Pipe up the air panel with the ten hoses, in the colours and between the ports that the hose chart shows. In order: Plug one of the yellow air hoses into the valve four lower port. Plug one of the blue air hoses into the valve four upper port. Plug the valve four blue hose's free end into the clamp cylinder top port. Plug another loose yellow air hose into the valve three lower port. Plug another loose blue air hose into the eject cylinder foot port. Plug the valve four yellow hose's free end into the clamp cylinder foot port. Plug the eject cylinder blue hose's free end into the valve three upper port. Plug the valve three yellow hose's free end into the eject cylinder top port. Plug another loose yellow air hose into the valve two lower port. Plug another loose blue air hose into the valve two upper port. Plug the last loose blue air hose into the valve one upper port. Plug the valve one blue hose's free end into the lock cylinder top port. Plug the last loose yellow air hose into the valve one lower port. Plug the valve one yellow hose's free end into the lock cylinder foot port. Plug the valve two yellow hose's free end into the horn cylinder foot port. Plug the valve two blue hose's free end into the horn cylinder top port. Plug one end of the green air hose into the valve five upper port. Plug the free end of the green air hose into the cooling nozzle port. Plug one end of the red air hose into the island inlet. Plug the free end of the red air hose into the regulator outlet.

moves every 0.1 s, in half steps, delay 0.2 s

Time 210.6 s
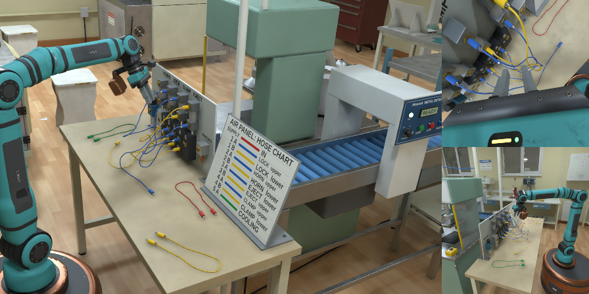C526 R433677697541590486468500405026

R517528359498592499500
R518530362498590499500
R518532362498590499500
R520532364498590501500
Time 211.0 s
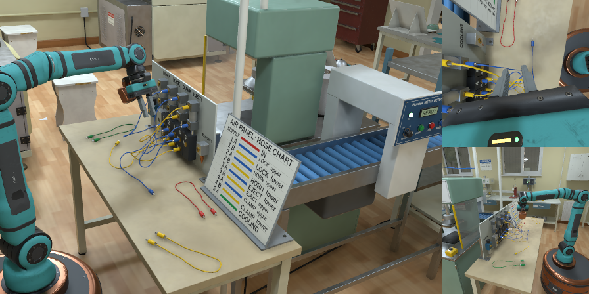C526 R435682673528590467423500436026

R521534367498592501500
R524534370498592499500
R526538372498592499500
R525540374498590499500
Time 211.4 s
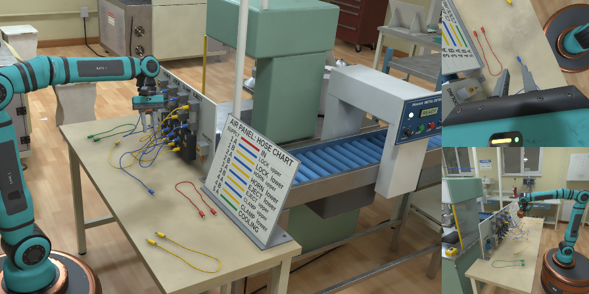C526 R439688650506590456401500485026

R526542377498590501500
R526542378498590501500
R528542379498590501500
R528542379498590501500
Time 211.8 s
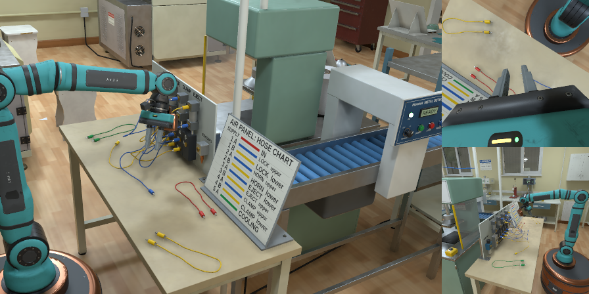C526 R443695628482589459408500539026

R530544380498588501500
R529546381498588501500
R529548383498588501500
R527548383498588501500
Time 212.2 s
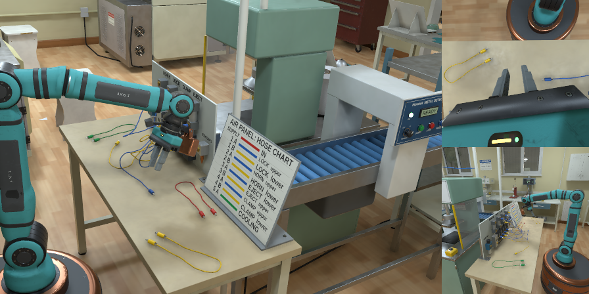C526 R448703607462589473442500581026

R527550383498588501500
R526552385499588502500
R524556386499588502500
R523560388499584502500
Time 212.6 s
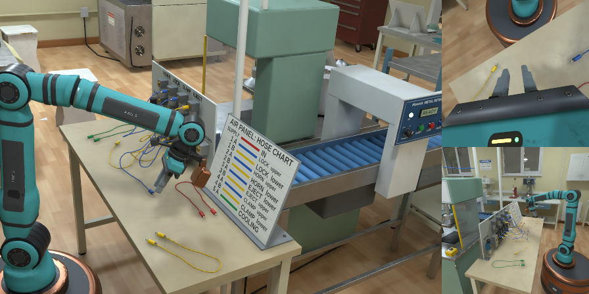C526 R453711587453588495491501600026

R516566399499574502500
R511568416500562500500
R500564442500542500500
R495554465498524499500
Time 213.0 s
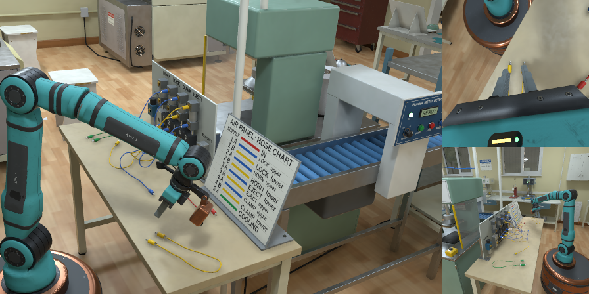C526 R456722569455587519539501592026

R494534484
hold
R499502498501500498500
R498498499
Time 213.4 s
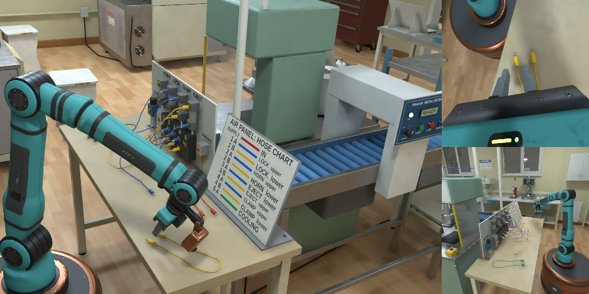C526 R456731563458587525553501585026

hold
R496500501
R493510504
R488522507
